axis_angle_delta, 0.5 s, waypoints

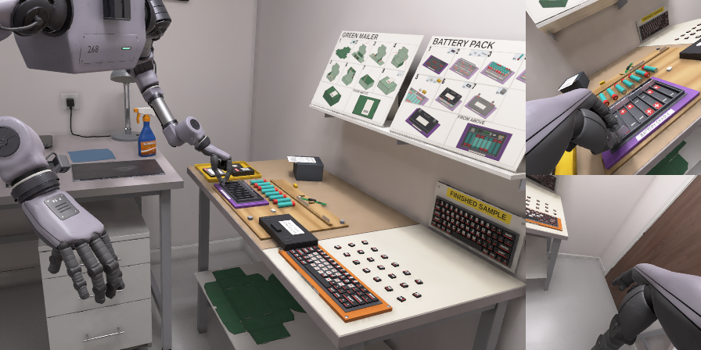R 419 -478 215, 0 0 -100, 100 0 0, 96, tips 15 -12 123, 26 105 124, 5 106 125, -16 106 122, -40 102 103. L 180 456 49, 18 -10 -98, -79 -61 -8, 0, tips 16 -41 124, 21 -53 125, 5 -51 125, -12 -42 56, -28 -39 51. Base. Camera 879 -928 593, -35 88 -32, 92 38 6

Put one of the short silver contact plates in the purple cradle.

right position: 0.0 -0.1 0.0; rotation: -0.82 0.55 0.17 0.1
left position: 0.2 -0.4 -1.2; rotation: 0.79 0.61 0.00 10.4; thumb: 0.2 -1.9 -0.8; index: -0.1 0.9 -0.4; middle: 0.0 1.1 -0.6; ring: 0.0 -0.1 0.0; little: 0.0 -0.1 -0.1
base: 0.0 0.0 0.0
